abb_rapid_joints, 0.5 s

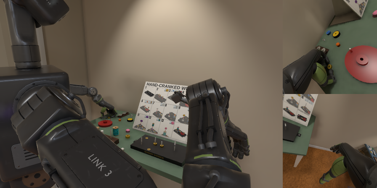R joints 40 76 -29 125 64 -79 42, 433 -330 968, -1 0 -100, 100 1 -1, 96, tips 15 -12 123, 21 106 124, 4 106 125, -13 107 122, -28 104 102. L joints 5 78 -19 85 93 -41 -22, 446 515 796, -1 0 -100, -97 24 1, 14, tips 17 -27 106, 17 -67 108, 7 -44 74, -10 -40 66, -22 -39 59. Torso joints 379. Base. Camera 17 -589 1264, 52 82 -24, 85 -53 -1
T_ROB_R: MoveAbsJ [40.4,75.7,-28.7,125.2,63.9,-78.9,41.6], vmax, fine, tool0;
T_ROB_R: g_MoveTo 96.0;
T_ROB_R: Set_thumb [15.0,-12.1,123.1];
T_ROB_R: Set_index [21.1,105.7,124.2];
T_ROB_R: Set_middle [4.0,106.4,125.3];
T_ROB_R: Set_ring [-12.5,106.7,121.6];
T_ROB_R: Set_little [-28.1,104.4,102.2];
T_ROB_L: MoveAbsJ [5.4,77.9,-18.6,84.7,92.7,-41.3,-22.5], vmax, fine, tool0;
T_ROB_L: g_MoveTo 13.6;
T_ROB_L: Set_thumb [17.5,-26.9,106.4];
T_ROB_L: Set_index [17.2,-67.2,107.6];
T_ROB_L: Set_middle [6.7,-43.7,73.7];
T_ROB_L: Set_ring [-9.6,-40.4,65.8];
T_ROB_L: Set_little [-21.6,-39.0,59.5];
Set_torso [379.0];
Set_base [0.0,0.0,0.0];

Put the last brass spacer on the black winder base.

T_ROB_R: Set_thumb [14.9,-12.0,123.1];
T_ROB_R: Set_index [21.1,105.6,124.3];
T_ROB_R: Set_ring [-12.6,106.7,121.6];
T_ROB_R: Set_little [-28.2,104.3,102.2];
T_ROB_L: MoveAbsJ [5.4,77.8,-18.6,84.7,92.6,-41.4,-22.5], vmax, fine, tool0;
T_ROB_L: g_MoveTo 4.0;
T_ROB_L: Set_thumb [17.4,-31.2,106.4];
T_ROB_L: Set_index [18.1,-57.3,107.5];
T_ROB_L: Set_middle [6.7,-44.1,73.0];
T_ROB_L: Set_ring [-9.6,-40.6,65.9];
T_ROB_L: Set_little [-21.5,-39.1,59.2];
Set_base [0.0,0.1,0.0];
